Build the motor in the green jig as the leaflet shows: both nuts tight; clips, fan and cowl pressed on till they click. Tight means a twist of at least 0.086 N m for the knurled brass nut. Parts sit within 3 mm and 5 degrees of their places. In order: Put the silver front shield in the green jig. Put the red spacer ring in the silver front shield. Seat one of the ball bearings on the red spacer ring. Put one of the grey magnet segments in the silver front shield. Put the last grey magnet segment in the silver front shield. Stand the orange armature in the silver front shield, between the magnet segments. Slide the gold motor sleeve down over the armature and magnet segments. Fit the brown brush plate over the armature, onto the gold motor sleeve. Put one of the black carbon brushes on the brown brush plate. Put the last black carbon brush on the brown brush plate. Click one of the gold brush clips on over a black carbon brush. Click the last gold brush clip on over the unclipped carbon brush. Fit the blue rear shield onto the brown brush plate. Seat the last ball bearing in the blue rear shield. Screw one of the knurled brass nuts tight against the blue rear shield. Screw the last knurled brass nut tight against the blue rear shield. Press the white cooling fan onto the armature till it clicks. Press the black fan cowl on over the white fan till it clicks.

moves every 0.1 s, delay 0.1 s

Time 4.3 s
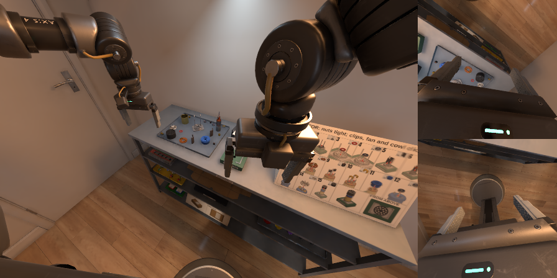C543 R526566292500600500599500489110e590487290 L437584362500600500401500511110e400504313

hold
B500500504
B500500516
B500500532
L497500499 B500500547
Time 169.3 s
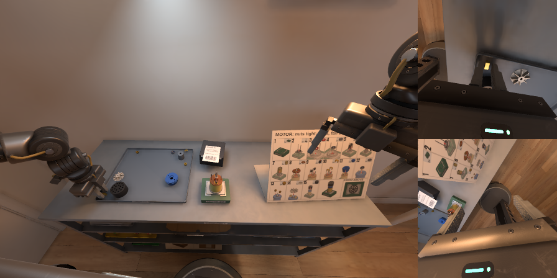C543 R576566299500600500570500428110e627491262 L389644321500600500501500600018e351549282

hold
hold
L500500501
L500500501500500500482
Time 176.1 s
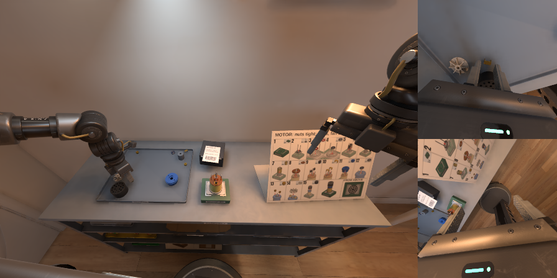C543 R576566299500600500570500428110e627491262 L410642338500600500578500437029e367545305

L501508500
L501504500
hold
hold
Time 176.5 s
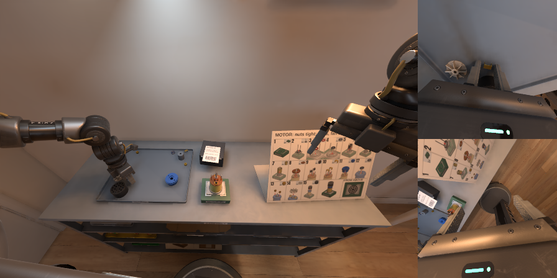C543 R576566299500600500570500428110e627491262 L411646338500600500578500437029e368547306

L500500500500500500471
hold
hold
hold
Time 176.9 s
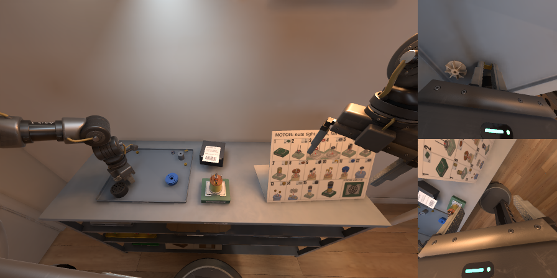C543 R576566299500600500570500428110e627491262 L411646338500600500578500437016e368547306

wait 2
L503496499
L508491498500499500500
L518485497499496500500
L529481495499494499500
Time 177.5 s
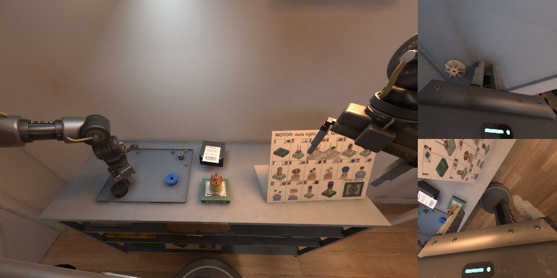C543 R576566299500600500570500428110e627491262 L412644337500600500578500438016e368547307

L540479493499492498500
L547477491499491498500
L551476491498491498500e529483522
L551477490498490498500e533481522
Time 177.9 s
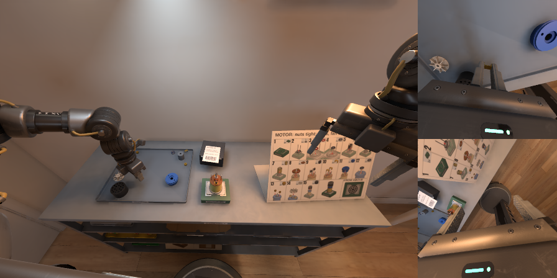C543 R576566299500600500570500428110e627491262 L427636335502600499585498447016e375542313

L553477490498490498500e537482522
L553478490499490498500e536484520
L553478490499490497500e539486518
L552479491499490497500e538484515
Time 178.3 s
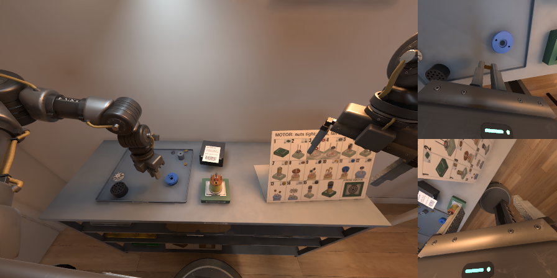C543 R576566299500600500570500428110e627491262 L446627331505600498590495458016e390535322

L552479491499490497500
L553480491499489497500
L553480491499489497500
L553481490499490497500
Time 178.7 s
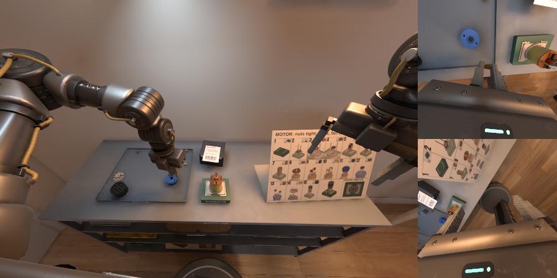C543 R576566299500600500570500428110e627491262 L471617327509600498596491474016e407528328

L553482491499490497500
L553483491499490498500e547487504
L549487492500490498500e544488501
L543491492500492498500
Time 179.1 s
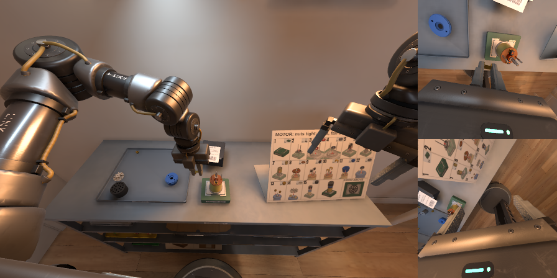C543 R576566299500600500570500428110e627491262 L491610323513599498598487487016e426523331

L530501494500494498500
L518510497
L507518499
L502521500500500499500
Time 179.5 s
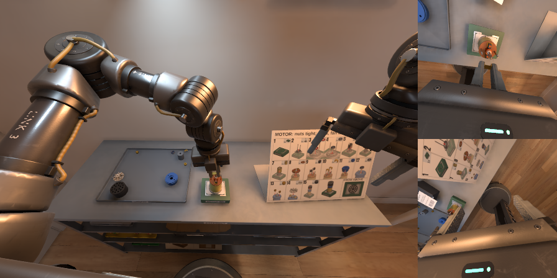C543 R576566299500600500570500428110e627491262 L507609320515599499599485498016e439523331

L499516500
L499509500
hold
hold
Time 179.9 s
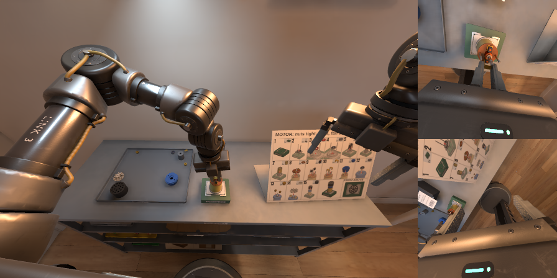C543 R576566299500600500570500428110e627491262 L508616320516599499599484498016e440528333

hold
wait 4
L500501500
L500504501
L500506501
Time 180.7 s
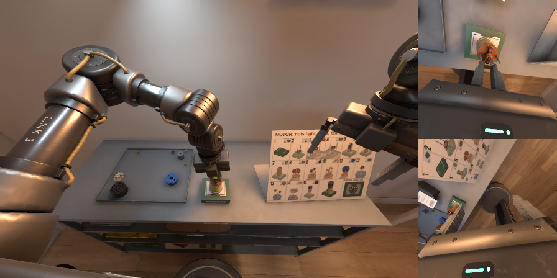C543 R576566299500600500570500428110e627491262 L508616320516599499599484498016e440528333

L500506501
L500506501
L500505500
L500504500
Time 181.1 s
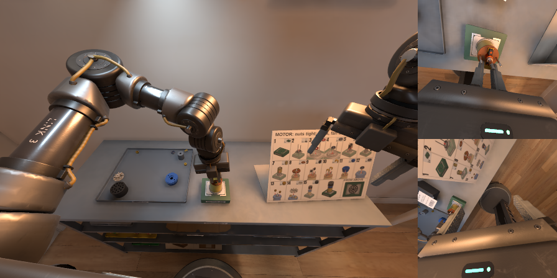C543 R576566299500600500570500428110e627491262 L508618321515599499599485498016e440530333

L500503500
L500502500
L500501500
L501501500
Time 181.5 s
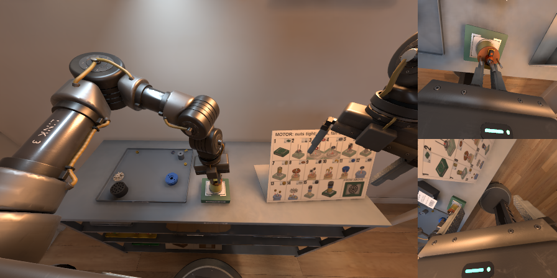C543 R576566299500600500570500428110e627491262 L508620321516599499599484498016e441531334

L502501500501499503500
L502501500501499507500
L501500499500500510500
L501501500500500511500
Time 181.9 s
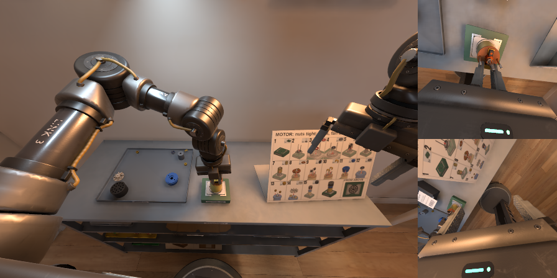C543 R576566299500600500570500428110e627491262 L508620321511599500599489498016e445530333

L500502500500500508500
hold
L499501501
L499501501500500500500
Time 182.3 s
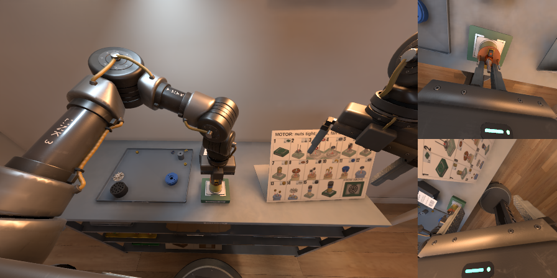C543 R576566299500600500570500428110e627491262 L508621321500600500600500498016e453529332

hold
hold
L500502500
L500504500
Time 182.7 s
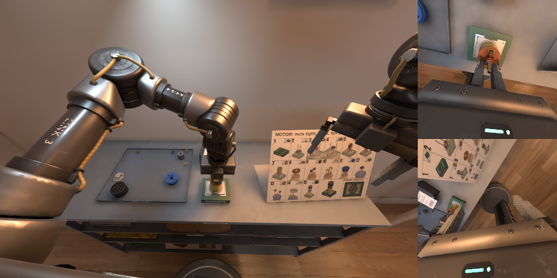C543 R576566299500600500570500428110e627491262 L508621321500600500600500498016e453529332

L500506500
L500508500
L500509500
L499510501
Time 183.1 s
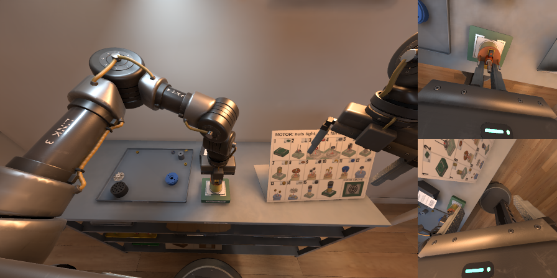C542 R576566299500600500570500428110e627491262 L508621321500600500600500498016e453529332

hold
hold
hold
L499504501
L499501501
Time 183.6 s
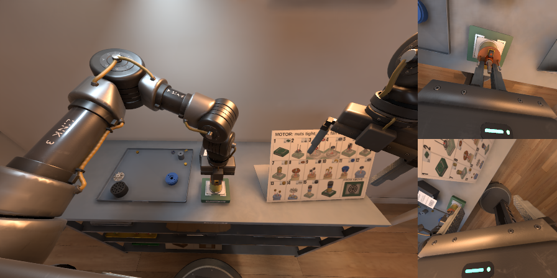C542 R576566299500600500570500428110e627491262 L508622321500600500600500498016e453530332

L500500500
L500500500500500500510
L500500500500500500508
hold
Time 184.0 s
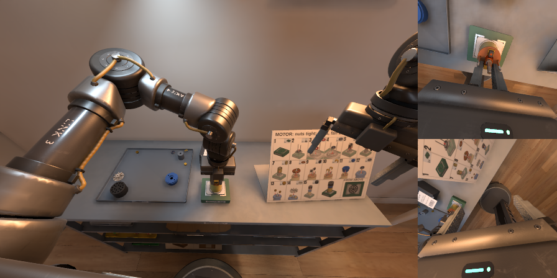C543 R576566299500600500570500428110e627491262 L508621321500600500600500498026e453529332

hold
hold
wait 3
L499495500
L499488500e498488497
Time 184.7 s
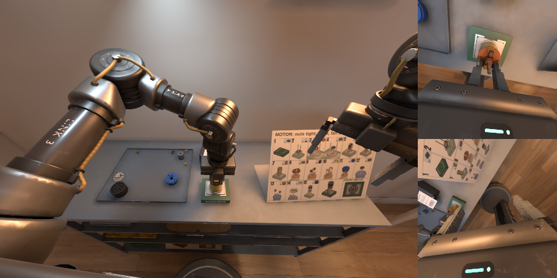C543 R576566299500600500570500428110e627491262 L508621321500600500600500498024e453529332

L500476500e497479494
L500468500e497468489
L499465501e496463486
L498468503e494469488
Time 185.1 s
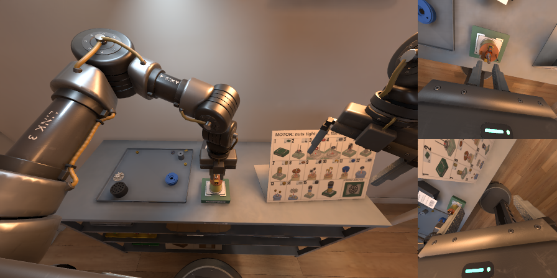C543 R576566299500600500570500428110e627491262 L508611321500600500600500498024e452521329

L493481512500499500500
L486495523
L478507534500498500500
L474513540500497500504
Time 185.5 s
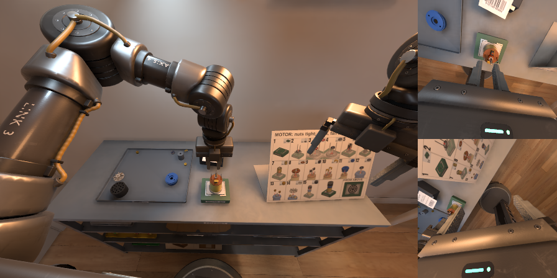C543 R576566299500600500570500428110e627491262 L504605328500600500600500499024e447514327

L472518543500497500500
L473521543500497500500
L473523543501497500500
L472524543501497500500
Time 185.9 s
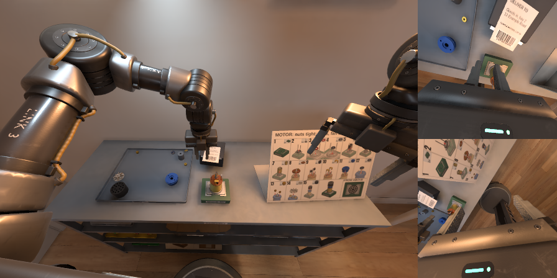C543 R576566299500600500570500428110e627491262 L493613345500600499600500504028e438520330

L472525544
L473525543501498500500e495517505
L474526542501497500500
L475526541501497500500
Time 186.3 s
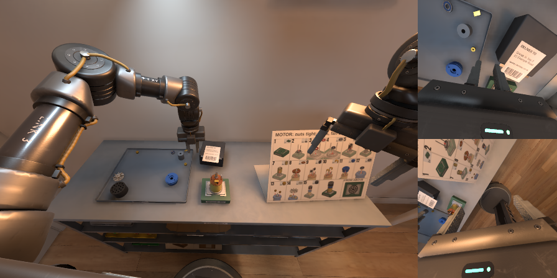C543 R576566299500600500570500428110e627491262 L482623363500600500600500507028e434527333

L476527538500497500500
L479526534
L484523527501498500500
L489517518e504522504
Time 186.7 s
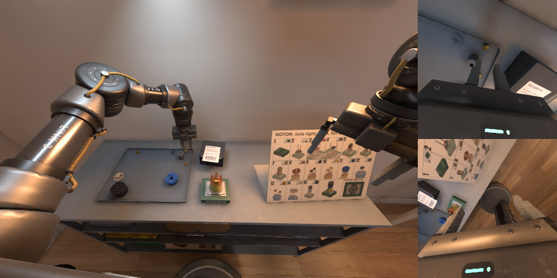C543 R576566299500600500570500428110e627491262 L472634379500600499599500511028e435537335

L495511509
L498507504
hold
hold
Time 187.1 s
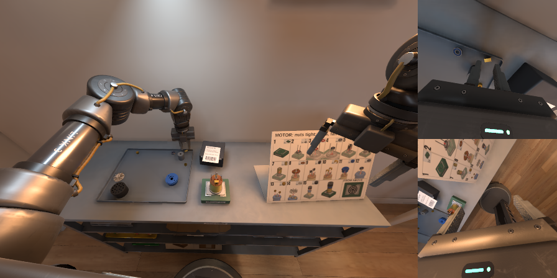C543 R576567299500600500570500428110e627491262 L470639382500600500599500512028e436544336

hold
hold
L500502500
L500505500
L500510499
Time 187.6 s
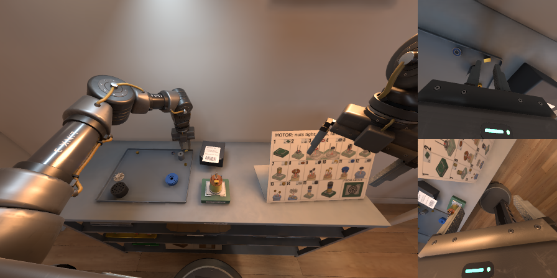C543 R576567299500600500570500428110e627491262 L470639383500600500599500512028e436545336

L499513499500501500500
L499514499
L499512500
L500508500
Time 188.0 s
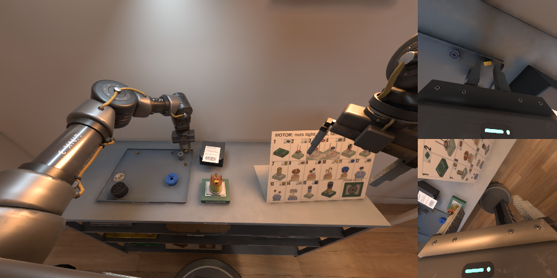C543 R576567299500600500570500428110e627491262 L470644382500600500599500511028e436548336

L500504500
hold
hold
L500500500500500500472
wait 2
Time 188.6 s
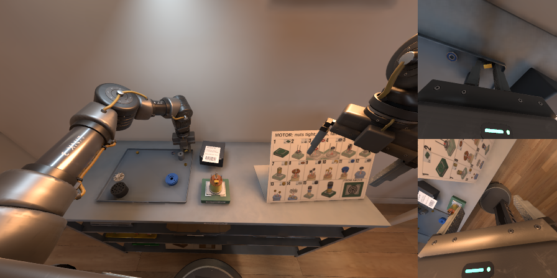C543 R576567299500600500570500428110e627491262 L470646382500600500599500511028e437550336

hold
hold
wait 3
L500496500
L500490499
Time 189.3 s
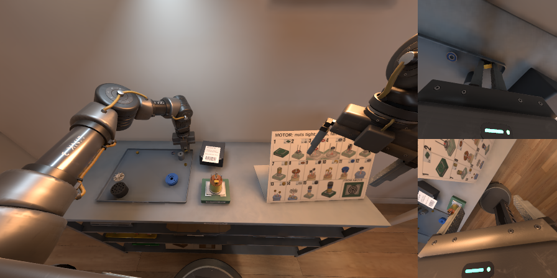C543 R576567299500600500570500428110e627491262 L470646382500600500599500511018e437550336

L499482498
L496476495500501500500
L489474487500503500500
L481477478500505500500
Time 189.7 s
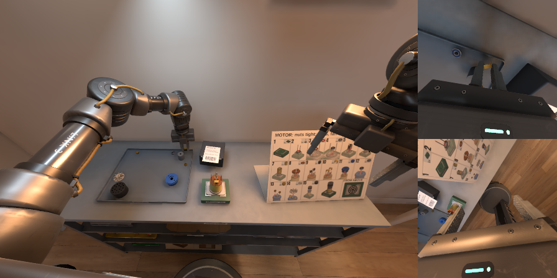C543 R576567299500600500570500428110e627491262 L469640381500600500599500510018e434545336

L472484470500507500500
L469492465499508500500
L470503466499507500500e460492489
L475511471499506500500
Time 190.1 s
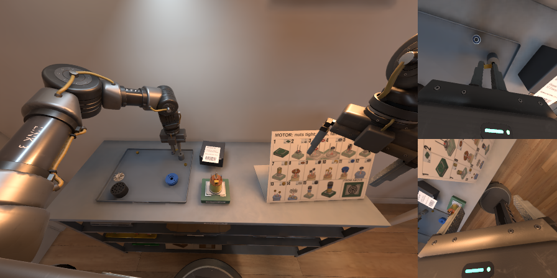C543 R576567299500600500570500428110e627491262 L459633370500600501600500501018e417537333

L484520480499505500500
L492525491
L497525497
L499520500
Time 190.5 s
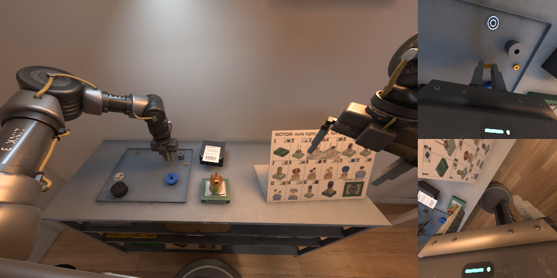C543 R576566299500600500570500428110e627491262 L452639362500600500600500494018e408539331

L500513500
L501507500
hold
L500500500
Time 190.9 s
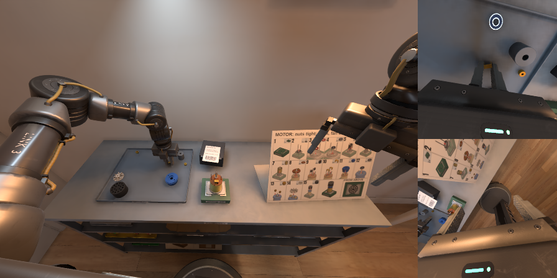C543 R576566299500600500570500428110e627491262 L451646361500600500600500494018e409543332

hold
hold
L500500500500500500510
hold
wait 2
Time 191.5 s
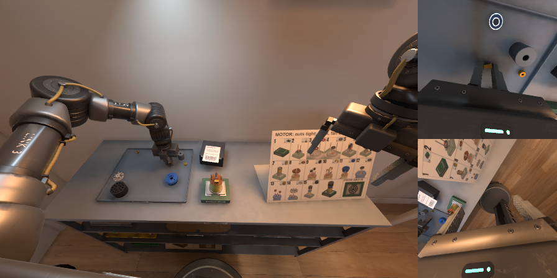C543 R576566299500600500570500428110e627491262 L451646361500600500600500494027e409543332

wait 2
L500495500
L500490500
L500485500500498500500
L500484500500495500500
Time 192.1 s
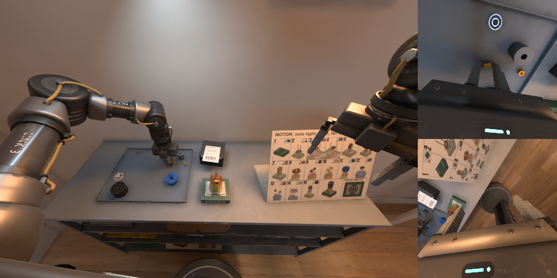C543 R576566299500600500570500428110e627491262 L451644361500600500600500494028e408542331

L500487501500491500500
L500491502500487500500
L499495503500485500500
L499497503500486500500
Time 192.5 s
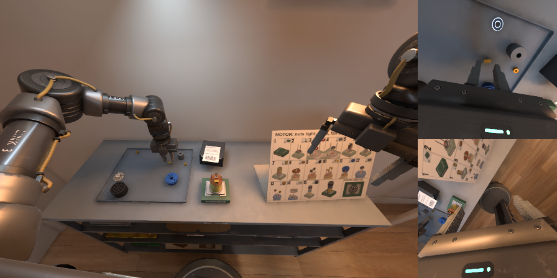C543 R576566299500600500570500428110e627491262 L451638362500600500600500506028e407539331

L500499502500489500500
L500500501500492500500
L500501501500495500500
hold
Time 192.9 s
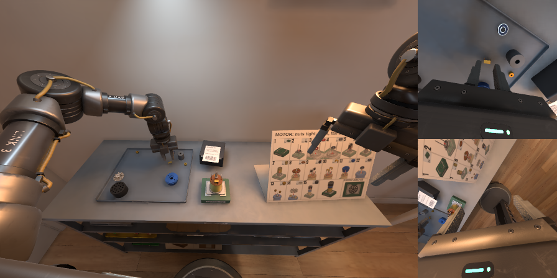C543 R576566299500600500570500428110e627491262 L451638363500600500597500523028e407540331

L500501500500499500500
hold
hold
hold
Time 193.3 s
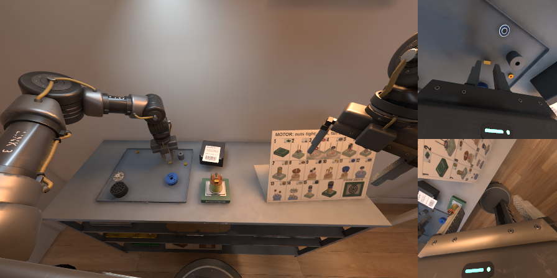C543 R576566299500600500570500428110e627491262 L451638363500600500597500525028e407540331

L500502500500499500500
L500504500500498500500e503499501
L500506500500495500500
L500507500500493500500
L499512500500494500500
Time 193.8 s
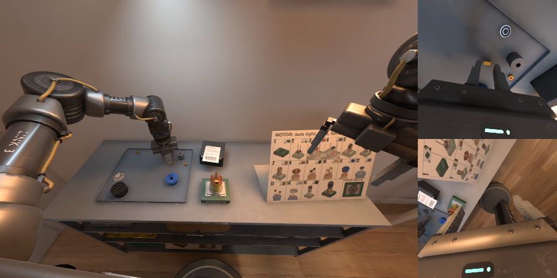C543 R576566299500600500570500428110e627491262 L451640363500600500596500529028e408541331

L499515500
L500513499
L500507500
L500503500
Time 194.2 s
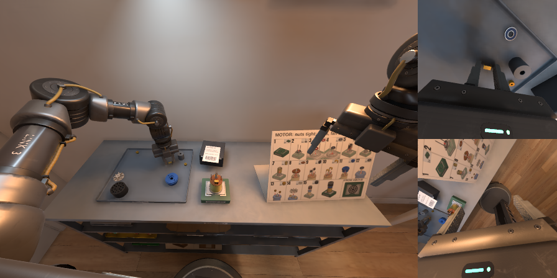C543 R576566299500600500570500428110e627491262 L451645363500600500594500534028e408545332

hold
hold
L500500500500500500472
hold
hold
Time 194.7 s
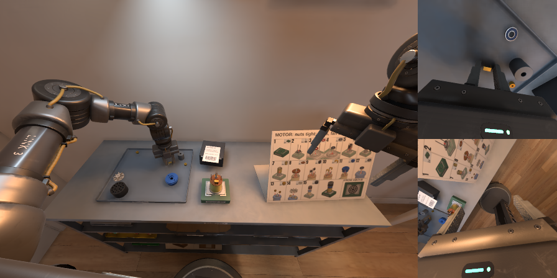C543 R576566299500600500570500428110e627491262 L451646363500600500594500534028e408545332

hold
hold
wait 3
L502495498
L506490496500501501500
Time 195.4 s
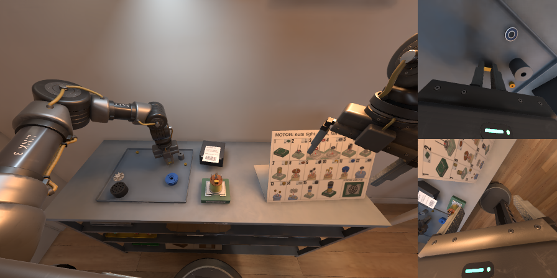C543 R576566299500600500570500428110e627491262 L451646363500600500594500534016e408545332

L513484492500502501500
L522478487499504502500
L531472483499506503500
L536471479499507503500
